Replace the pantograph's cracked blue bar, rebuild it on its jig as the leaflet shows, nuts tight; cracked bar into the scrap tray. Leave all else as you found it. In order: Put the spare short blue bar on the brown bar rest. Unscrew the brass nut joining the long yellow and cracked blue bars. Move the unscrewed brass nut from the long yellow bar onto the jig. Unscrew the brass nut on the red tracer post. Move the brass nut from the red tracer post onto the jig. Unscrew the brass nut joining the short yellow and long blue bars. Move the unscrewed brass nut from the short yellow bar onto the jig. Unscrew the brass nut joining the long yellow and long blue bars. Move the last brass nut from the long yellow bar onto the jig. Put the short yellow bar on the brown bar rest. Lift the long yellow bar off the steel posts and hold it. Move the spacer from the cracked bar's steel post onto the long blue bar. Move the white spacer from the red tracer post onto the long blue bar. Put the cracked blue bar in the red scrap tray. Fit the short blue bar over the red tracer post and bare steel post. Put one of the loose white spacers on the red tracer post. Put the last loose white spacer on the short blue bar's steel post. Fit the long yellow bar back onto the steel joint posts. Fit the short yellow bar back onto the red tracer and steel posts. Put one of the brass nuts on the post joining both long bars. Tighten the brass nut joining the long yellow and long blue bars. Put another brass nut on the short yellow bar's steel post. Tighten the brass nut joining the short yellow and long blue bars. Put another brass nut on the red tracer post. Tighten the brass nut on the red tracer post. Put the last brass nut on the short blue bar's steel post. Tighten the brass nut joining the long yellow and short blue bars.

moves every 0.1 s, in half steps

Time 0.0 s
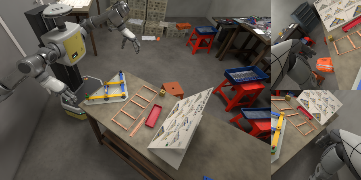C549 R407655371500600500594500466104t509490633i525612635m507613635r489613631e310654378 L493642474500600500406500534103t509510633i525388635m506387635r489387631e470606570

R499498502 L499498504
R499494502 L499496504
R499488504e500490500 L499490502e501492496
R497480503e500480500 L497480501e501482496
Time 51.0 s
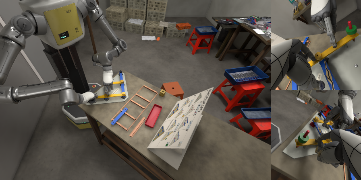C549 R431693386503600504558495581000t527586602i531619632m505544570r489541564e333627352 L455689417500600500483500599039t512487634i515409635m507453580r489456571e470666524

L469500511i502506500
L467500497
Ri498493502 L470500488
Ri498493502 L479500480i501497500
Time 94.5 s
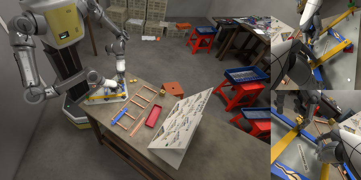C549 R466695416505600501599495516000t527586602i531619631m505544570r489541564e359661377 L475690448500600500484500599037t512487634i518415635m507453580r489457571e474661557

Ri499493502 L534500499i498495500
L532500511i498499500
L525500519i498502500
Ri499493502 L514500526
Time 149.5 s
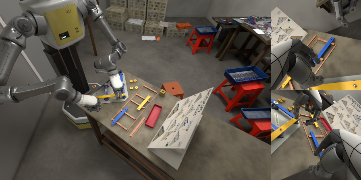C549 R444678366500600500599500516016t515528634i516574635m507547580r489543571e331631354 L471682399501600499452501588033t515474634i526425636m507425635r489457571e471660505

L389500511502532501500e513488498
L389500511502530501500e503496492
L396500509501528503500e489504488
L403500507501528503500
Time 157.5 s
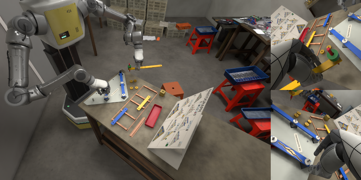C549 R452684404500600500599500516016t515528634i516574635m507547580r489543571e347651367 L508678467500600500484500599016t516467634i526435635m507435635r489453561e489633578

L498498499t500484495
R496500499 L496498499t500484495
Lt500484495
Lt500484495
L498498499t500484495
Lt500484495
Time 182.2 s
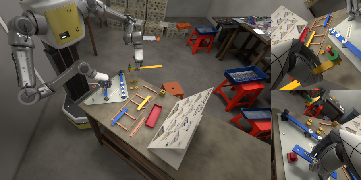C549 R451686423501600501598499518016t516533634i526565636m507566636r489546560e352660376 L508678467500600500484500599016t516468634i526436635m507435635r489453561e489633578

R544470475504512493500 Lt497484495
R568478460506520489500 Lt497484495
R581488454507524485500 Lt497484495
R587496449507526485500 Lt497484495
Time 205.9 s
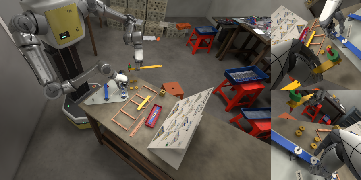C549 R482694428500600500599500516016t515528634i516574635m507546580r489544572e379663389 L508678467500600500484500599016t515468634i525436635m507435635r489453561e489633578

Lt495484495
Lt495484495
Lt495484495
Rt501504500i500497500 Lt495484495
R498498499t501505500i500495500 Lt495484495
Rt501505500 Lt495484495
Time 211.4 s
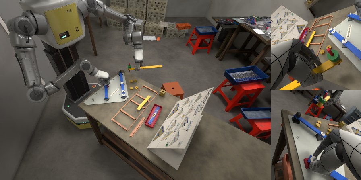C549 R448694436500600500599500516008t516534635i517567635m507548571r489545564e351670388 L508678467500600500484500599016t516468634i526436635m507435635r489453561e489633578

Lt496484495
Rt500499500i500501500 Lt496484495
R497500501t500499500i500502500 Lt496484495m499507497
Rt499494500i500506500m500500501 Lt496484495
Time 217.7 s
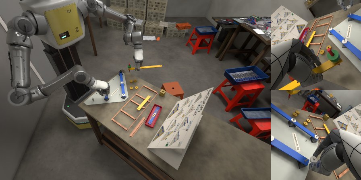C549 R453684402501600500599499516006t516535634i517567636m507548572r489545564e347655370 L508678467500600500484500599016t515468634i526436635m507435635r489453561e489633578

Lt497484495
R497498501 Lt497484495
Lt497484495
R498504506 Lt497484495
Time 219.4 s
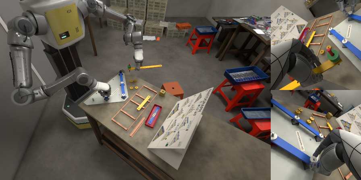C549 R453692404500600500599500516006t516535634i517567636m507548572r489545564e347658373 L508678467500600500484500599016t515468634i525436635m507435635r489453561e489633578

R498516499 Lt497484495
R497510501 Lt497484495
R497504501 Lt497484495
Lt497484495
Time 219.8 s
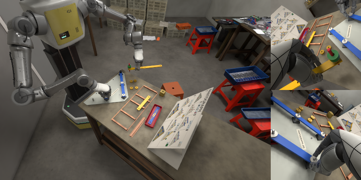C549 R453694404500600500599500516006t516535634i517567636m507548572r489545564e346659374 L508678467500600500484500599016t515468634i525436635m507435635r489453561e489633578

Lt497484495
Lt497484495
Rt501503499i500497499 Lt496484495
Rt500501500i500499500 Lt496484495
Rt500499500i500501500 Lt496484495
Ri500501500 Lt496484495
Rt500499500i500501500 Lt496484495
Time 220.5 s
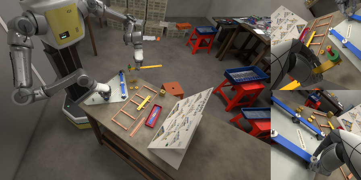C549 R453694404500600500599500516008t516533634i517568636m507548572r489545564e346659374 L508678467500600500484500599016t515468634i525436635m507435635r489453561e489633578

Rt500499500i500502500 Lt496484495
Rt499495500i500506500 Lt496484495
Rt498491499i499509499m500500502r500499503 Lt496484495
Rm500501504r500499505 Lt496484495
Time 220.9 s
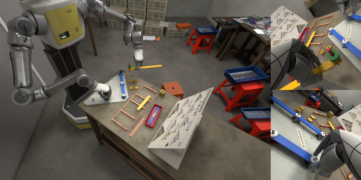C549 R453694404500600500599500516016t515529634i517573636m507547572r489544565e346659374 L508678467500600500484500599016t515468634i525436635m507435635r489453561e489633578

Rt499496500i499504500m500501504r500499506 Lt496484495
Ri500501500m499500506 Lt496484495
Rm499499504 Lt496484495
Ri500499500m500499504r500500501 Lt496484495
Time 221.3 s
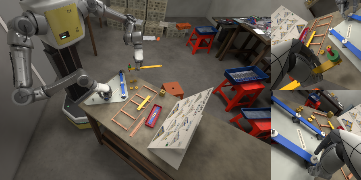C549 R453694404500600500599500516022t514524634i516578635m507547578r489543570e346659374 L508678467500600500484500599016t515468634i525436635m507435635r489453561e489633578

Lt496484495
R498490499m500500501 Lt496484495
R498478499 Lt496484495
R496460492 Lt496484495
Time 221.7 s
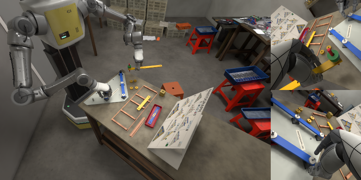C549 R453691404500600500599500516021t514525634i516577636m507547580r489543571e346658373 L508678467500600500484500599016t515468634i525436635m507435635r489453561e489633578

R493440477 Lt496484495
R487442451 Lt496484495
R479462423 Lt496484495
R475478405 Lt496484495
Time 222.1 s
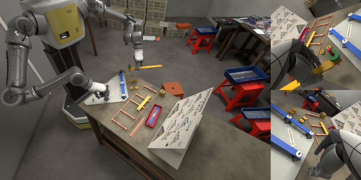C549 R450681392500600500599500516021t514525634i516577636m507547580r489543571e343650366 L508678467500600500484500599016t515468634i525436635m507435635r489453561e489633578

R473484400 Lt496484495
R473486404 Lt496484495
R475486411 Lt496484495
R481488426 Lt496484495
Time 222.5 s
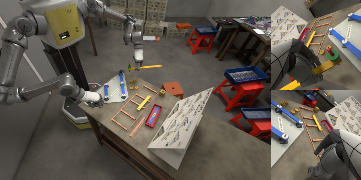C549 R445679372500600500599500516021t514525634i516577636m507547580r489543571e334639359 L508678466500600500484500599016t515468634i525436635m507435635r489453561e489633578

R486490449 Lt496484495
R491494472 Lt496484495
R496496488 Lt496484495
Lt496484495
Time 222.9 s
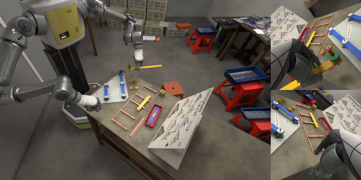C549 R444678366500600500599500516021t514525634i516577636m507547580r489543571e331635357 L508678466500600500484500599016t515468634i525436635m507435635r489453561e489633578

Lt496484495
Lt496484495
Lt496484495
Lt496484495
R499498504 Lt496484495
Lt496484495
R499500502 Lt496484495
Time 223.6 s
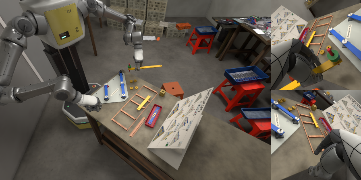C549 R444678366500600500599500516021t514525634i516577636m507547580r489543571e332635357 L508678466500600500484500599016t515468634i525436635m507435635r489453561e489633578

Lt496484495
Lt496484495
Lt496484495
Rt501509500i500512500m500500506r500500502 Lt496484495
Rt506532497i502535496m498512535r500499517 Lt496484495
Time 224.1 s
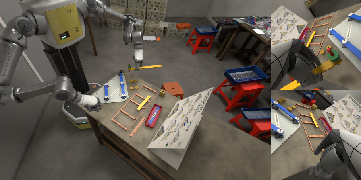C549 R444678366500600500599500516021t515526634i516579636m507547581r489543571e332636357 L508678466500600500484500599016t515468634i525436635m507435635r489453561e489633578

Rt511557485i507562482m497558555r496527551 Lt496484495
Rt514569466i511562471m498606530r493582551 Lt496484495
Rt511551468i510540475m500605493r493605519 Lt496484495
Rt506524482i506516486r496586482 Lt496484495
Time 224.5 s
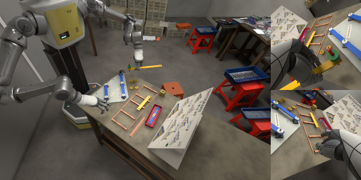C549 R444678366500600500599500516035t528596609i526649611m504645627r483616630e332636357 L508678466500600500484500599016t515468634i525436635m507435635r489453561e489633578

Rm501512491r499531485 Lt496484495
Rt500502498i502497503m500493506r500506495 Lt496484495
Rt501501495i502486513m500441523r501476515 Lt496484495
Rt498490500i503478518m501396496r505419511 Lt496484495
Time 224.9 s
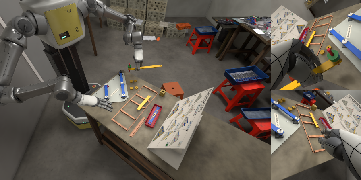C549 R444678366500600500599500516026t530604602i529648612m505644627r482645616e332636357 L508678466500600500484500599016t515468634i525436635m507435635r489453561e489633578

Rt498486500i502476517m501398452r507394470 Lt496484495
Rt498486502m500442438r506422436 Lt496484495
Rt498490501i500489505 Lt496484495
Rt499494501i500492503 Lt496484495
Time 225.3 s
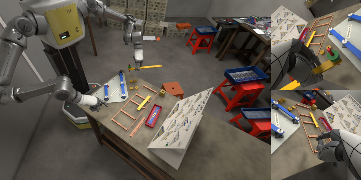C549 R444678366500600500599500516000t528590601i531625628m505543580r489539577e332636357 L508678466500600500484500599016t515468634i525436635m507435635r489453561e489633578

Rt500498500r500501494 Lt496484495
Rt500498500m500500497 L498498499t496484495
Rr500500499 L492498493t496484495
L482496483t496484495
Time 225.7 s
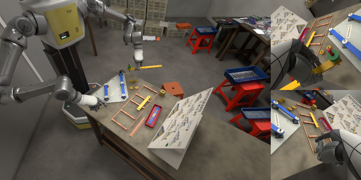C549 R444678366500600500599500516000t527587601i531619631m505542575r489541564e332636357 L507678466500600500484500599016t515468634i525436635m507435635r489453561e489634577

Rm501500497 L469496468500498500500t496484495
Rt500499501 L456496456t496484495
L447498444500498500500t496484495
Rm500500497 L443498438499496502500t496484495
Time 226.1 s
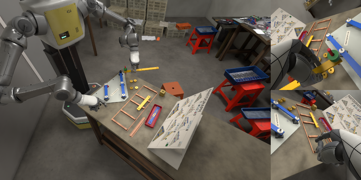C549 R444678366500600500599500516000t527586601i531618631m506542573r489541563e332636357 L499678457499600500482500598016t515468634i525436635m507435635r489453561e489640569

L439496437t496484495
L439496437499498502500t496484495
L439496437500496500500t496484495
Rm500500497 L439496437498496499500t496484495
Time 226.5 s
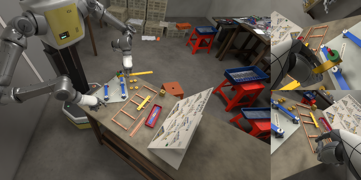C549 R444678366500600500599500516000t527586601i531618631m505543572r489541563e332636357 L486678443498600500479499598016t515468634i525436635m507435635r489453561e488648553

L439496437497496501500t496484495
L439498437t496484495
Rm501501498 L439498437499498502500t496484495
L440496440499496502500t496484495
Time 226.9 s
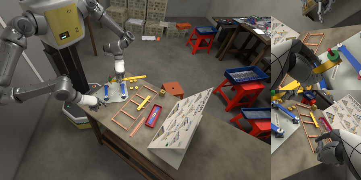C549 R444678366500600500599500516000t527586602i531618631m505543570r489541563e332636357 L473677429497600500477500597016t515468634i525436635m507435635r489453561e485655536

L440496440t496484495
Rm500500499 L441496438498498499500t496484495
L441498438498496499500t496484495
L438496439499496502500t496484495e473504423
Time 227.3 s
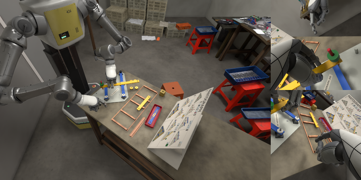C549 R444678366500600500599500516000t527586601i531618631m506544570r489541563e332636357 L460677415497600499474500597016t515468634i525436635m507435635r489453561e479658519

L440496440499498502500t496484495e474500426
L441498438497498501500t496484495i499507497e468502426
L440498440497496501500t496484495e463502428
L443500443t496484495
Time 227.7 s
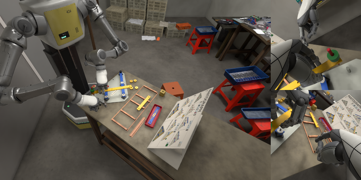C549 R444678366500600500599500516000t527586601i531618631m506544570r489541563e332636357 L447677401496600499472500596016t516468634i526436634m507435635r489453561e472658504

L459518459500498500500t496484495
L476536477t496484495
L491538495t496484495
L497528501497500501500t496484495
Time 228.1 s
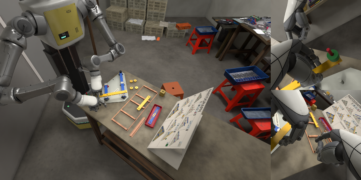C549 R444678366500600500599500516000t527586601i531618631m506544570r489541563e332636357 L441683395496600500471499596016t516468634i526436634m507435635r489453561e466660498

L501514504t496484495
Lt496484495
L499498502t496484495
Lt496484495
Lt496484495
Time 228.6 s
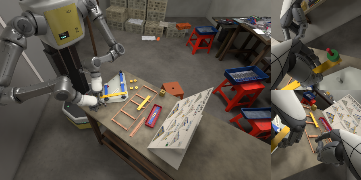C549 R444678366500600500599500516000t527586601i531618631m506544570r489541563e332636357 L441686395495600499471500596016t516468634i526436634m507435635r489453561e466661499

Lt496484495i499507498
L501496504t496484495
L503496505t496484495
Lt496484496
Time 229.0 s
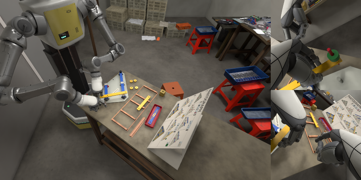C549 R444678366500600500599500516000t527586601i531618631m506544570r489541563e332636357 L441685395496600499471500596016t516468634i526436635m507435635r489453561e466661500

Lt496484496
L499498504t496484495
Lt496484495
L496498507500502500500t496484495
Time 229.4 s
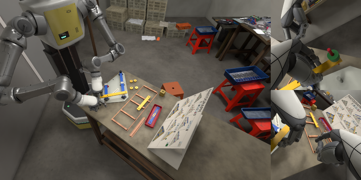C549 R444678366500600500599500516000t527586601i531618631m506544570r489541563e332636357 L441685395495600499471500596016t516468634i526436635m507435635r489453561e466661500

L489498515500506500500t496484495
L483500524500510500500t496484495
L480500529499514502500t496484495
L480504527499512502500t496484495
